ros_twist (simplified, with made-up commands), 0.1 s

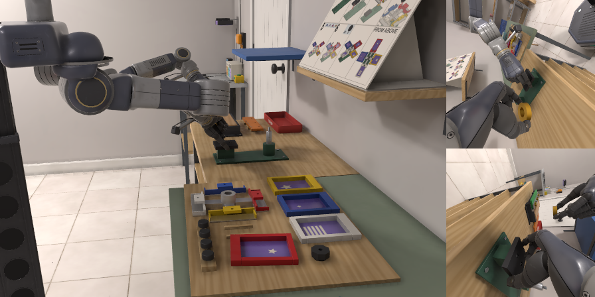R 600 118 62, 58 -22 -79, 36 93 0, 47, tips 15 5 126, 18 91 127, 5 43 91, -10 42 57, -22 42 51. L 630 275 152, 51 -17 -84, 35 94 1, 21, tips 15 -21 124, 15 -69 125, 7 -45 63, -10 -42 56, -22 -42 51. Base. Camera -101 -1189 517, 45 84 -31, 88 -48 -2

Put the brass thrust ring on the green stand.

right_twist: {linear: {x: 0.000, y: 0.000, z: 0.000}, angular: {x: 0.00, y: 0.00, z: 0.00}}
right_gripper: {position: 0.096}
right_thumb: {thumb_x: -0.004, thumb_y: -0.050, thumb_z: -0.020}
right_index: {index_x: -0.001, index_y: -0.015, index_z: 0.002}
right_middle: {middle_x: 0.002, middle_y: 0.091, middle_z: -0.006}
right_ring: {ring_x: 0.001, ring_y: -0.019, ring_z: 0.035}
right_little: {little_x: 0.000, little_y: 0.000, little_z: 0.000}
left_twist: {linear: {x: 0.000, y: 0.000, z: 0.000}, angular: {x: 0.00, y: 0.00, z: 0.00}}
left_gripper: {position: 0.006}
left_thumb: {thumb_x: 0.000, thumb_y: 0.000, thumb_z: 0.000}
left_index: {index_x: 0.000, index_y: 0.000, index_z: 0.000}
left_middle: {middle_x: 0.000, middle_y: 0.000, middle_z: 0.000}
left_ring: {ring_x: 0.000, ring_y: 0.000, ring_z: 0.000}
left_little: {little_x: 0.000, little_y: 0.000, little_z: 0.000}
cmd_vel: {linear: {x: 0.000, y: 0.000}, angular: {z: 0.00}}
